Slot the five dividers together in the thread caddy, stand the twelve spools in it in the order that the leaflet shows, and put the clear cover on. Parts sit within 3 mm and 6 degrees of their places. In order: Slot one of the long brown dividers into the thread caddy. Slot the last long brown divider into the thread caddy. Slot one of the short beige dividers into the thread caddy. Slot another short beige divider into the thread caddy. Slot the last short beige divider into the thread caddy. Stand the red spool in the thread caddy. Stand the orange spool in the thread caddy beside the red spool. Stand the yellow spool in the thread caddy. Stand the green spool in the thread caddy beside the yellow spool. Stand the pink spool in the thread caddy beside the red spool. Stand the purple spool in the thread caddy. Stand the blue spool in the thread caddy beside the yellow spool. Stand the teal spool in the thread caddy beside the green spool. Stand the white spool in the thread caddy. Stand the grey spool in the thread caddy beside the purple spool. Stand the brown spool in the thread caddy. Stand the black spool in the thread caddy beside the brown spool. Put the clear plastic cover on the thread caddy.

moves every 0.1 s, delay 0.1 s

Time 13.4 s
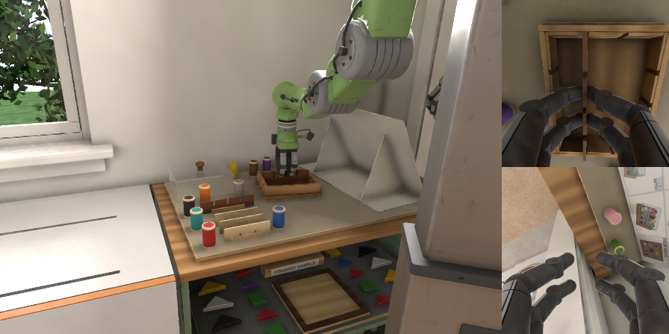C520 R658559544487596526401486501023t518480647i518520647m482520647r482480647e657499450 L529606526502600503515502401000t518506646i518492646m482493646r482507645e545528450

hold
hold
hold
Lt500484491i500524487m500523487r500478488
L500499499t500494498i500509497m500508497r500492497
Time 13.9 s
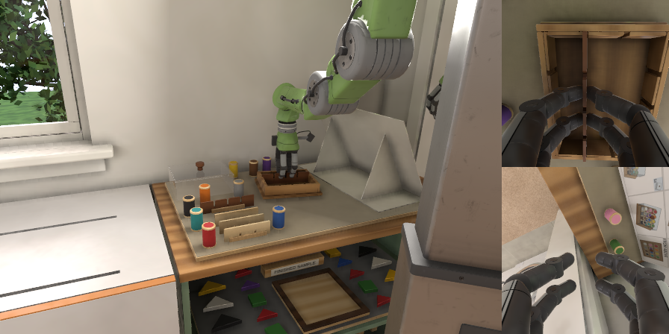C520 R658559543487596526401486501023t518480647i518520647m482520647r482480647e657499450 L529607526502600503515503401000t518506646i518492646m482493646r482507645e545528450

Lt500501500i500499500m500499500r500501500
L501498498t500501500m500499500r500501500
L501496498t500502499i500499499m500499499r500501499
L500492499t500502499i500498499m500498499r500502499
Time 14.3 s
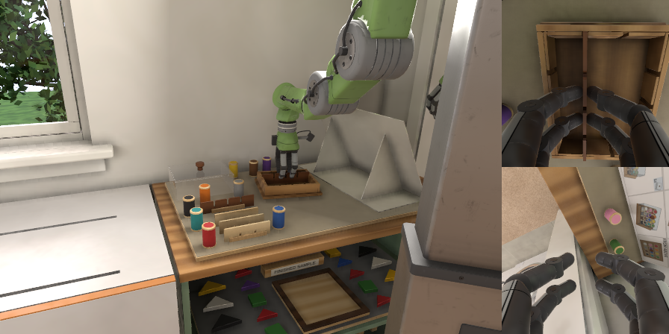C520 R658559543487596526401486501023t518480647i518520647m482520647r482480647e657499450 L529607526502600503515502401002t518508646i518490647m482491646r482509646e545528450

L500486499t500506500i500495500m500495500r500505500
L499482498t500511501i500489501m500489501r500512501
L491483490500499500500t500511501m500489501r500511501
L481487480499497500500i500493500
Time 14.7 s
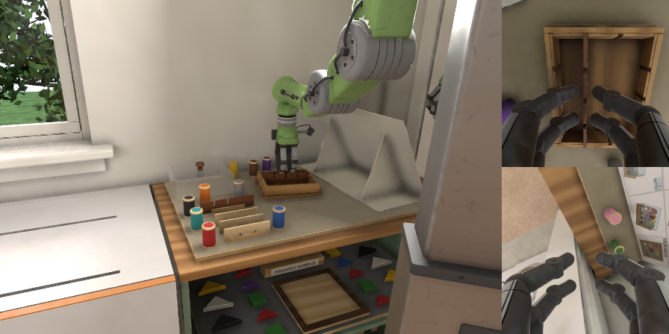C520 R658559544487596526401486501023t518480647i518520647m482520647r482480647e657499450 L529601525502600503515503401018t518517647i518483647m482483646r482516646e545528449

L472492471499496500500
L466496465499495501500
Re500500502 L464498463498495501500r500501500e494500480
L464499463498495501500
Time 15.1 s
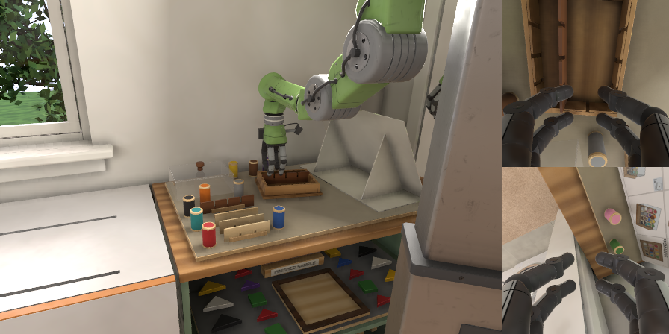C520 R658559543487596526401486501023t518480647i518520647m482520647r482480647e657499450 L516598513501600502521502402027t518522647i518478646m482478647r482521646e543529440

L464499463499495501500
L464500463499494501500
L464500464499494501500
L464500464499495500500
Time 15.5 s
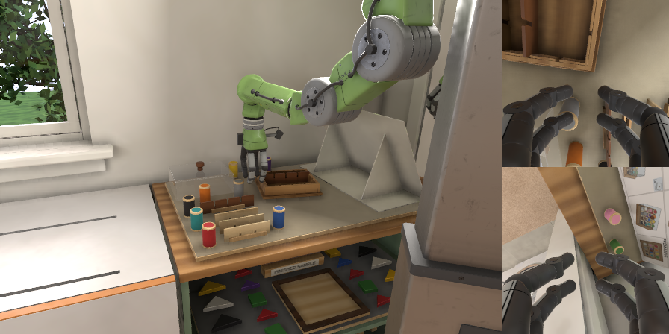C520 R658559543487596526401486501023t518480647i518520647m482520647r482480647e657499450 L500598498501600501529501404027t518522647i518478646m482478647r482522646e541530432

L465500466499496500500
L469502469499496501500
L478504477499497501500
L487506485499498501500
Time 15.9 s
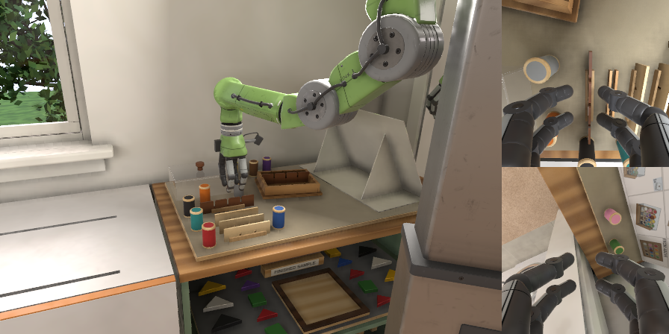C520 R658559543487596526401486501023t518480647i518520647m482520647r482480647e657499450 L486599484501600501535500406027t518522647i518478646m482478647r482522646e538530428

L495504493
hold
L501499499
hold
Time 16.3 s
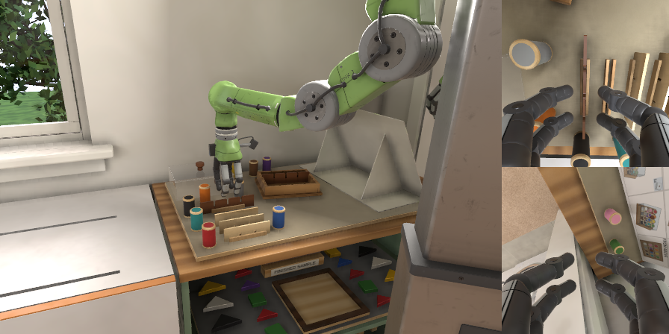C520 R658559543487596526401486501023t518480647i518520647m482520647r482480647e657499450 L484601482500600500536500407027t518522647i518478646m482478647r482522646e537531427

L500500499t500497500i500503500m500503500r500498500
L500505499t500494500i500505500m500505500r500495500
L500510500m500505500
L500515500t500494500i500505500m500505500r500495500
L500516500t500495500i500505500m500505500r500495500
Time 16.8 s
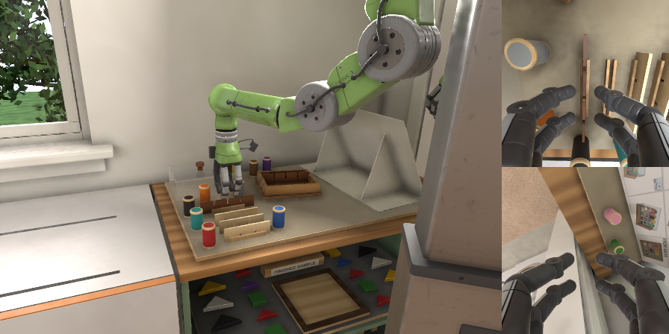C520 R658559543487596526401486501023t518480647i518520647m482520647r482480647e657499450 L484603482500600500536500407019t518517647i518482646m482482647r482518646e537531427

L501515498t500495500i500505500m500505500r500495500
L500511499t500495500i500505500m500505500r500495500
L500506499t500495500i500505500m500505500r500495500
L501502498t500495500i500505500m500505500r500495500
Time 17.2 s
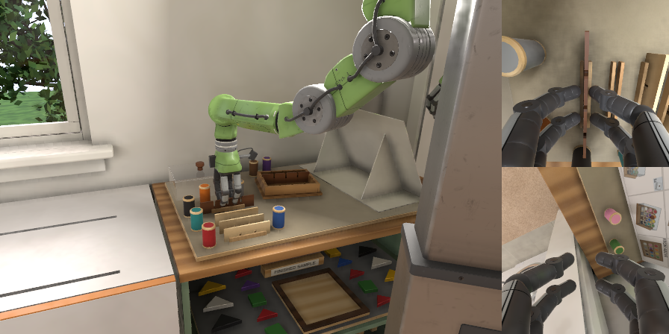C520 R658559543487596526401486501023t518480647i518520647m482520647r482480647e657499450 L483610483500600500536500407007t518510647i518487647m482487647r482513647e536533428

Lt500495500i500505500m500505500r500495500
Lt500500499i500501500m500501500r500495500
L501499499500499500500t500495497i500506497m500506497r500495498
Lt500486493i500518491m500519491r500484492
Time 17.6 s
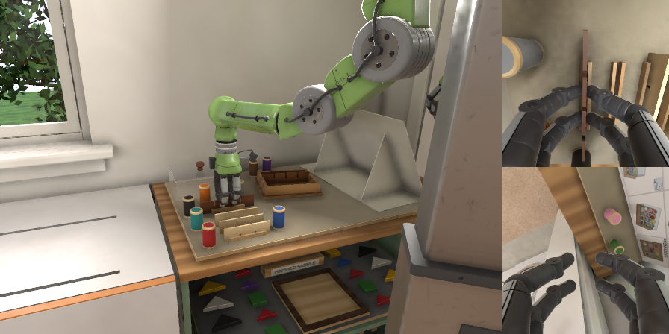C520 R658559543487596526401486501023t518480647i518520647m482520647r482480647e657499450 L483610482500600500536500407001t518507648i518490647m482490648r482508647e536533428

Lt500478489i500529484m500529483r500474484
L500498499t500477487i500532481m500532480r500471481
L500492499i500531481
L502484500r500472482
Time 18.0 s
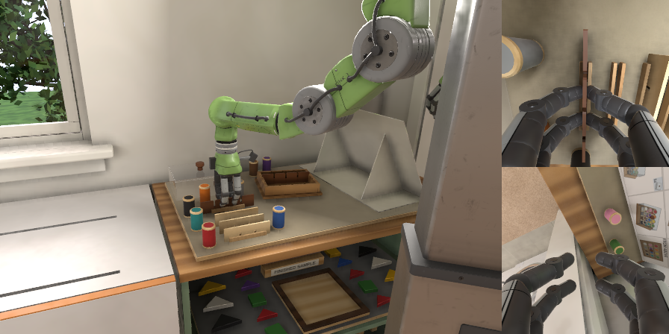C520 R658559543487596526401486501023t518480647i518520647m482520647r482480647e657499450 L484610482500600500536500407000t518506646i518492646m482492646r482506646e536533428

L509474504500501500500m500530481
L517468510500502500500
L527469517500503500500
L535475522500504500500
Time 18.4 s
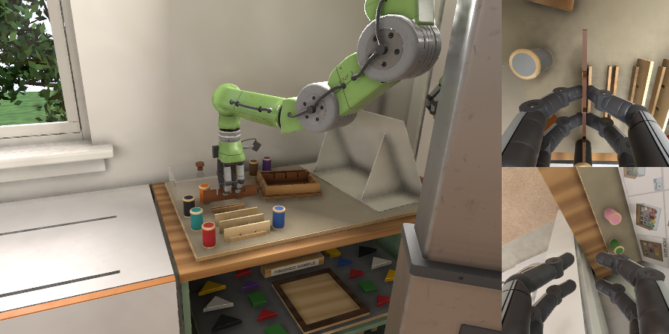C520 R658559543487596526401486501023t518480647i518520647m482520647r482480647e657499450 L487601485500600500535500406000t518506646i518492646m482493646r482506646e539531427

L540484526500505499500
L541491527500505499500
L542497528500505499500
L542499529500505499500
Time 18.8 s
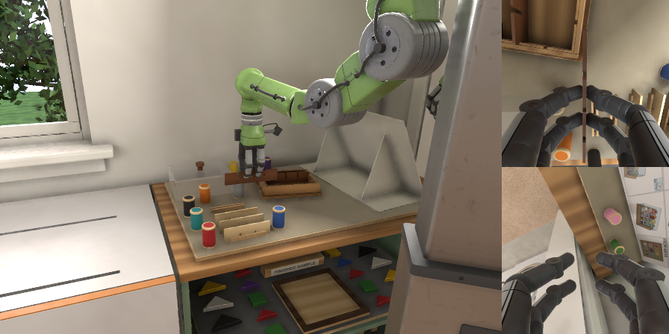C520 R658559543487596526401486501023t518480647i518520647m482520647r482480647e657499450 L503594495500600500529500404000t518506646i518492646m482493646r482506646e543530429

L541501529500505499500
L541501529501505500500
L538504526501505500500
L534507523501505499500
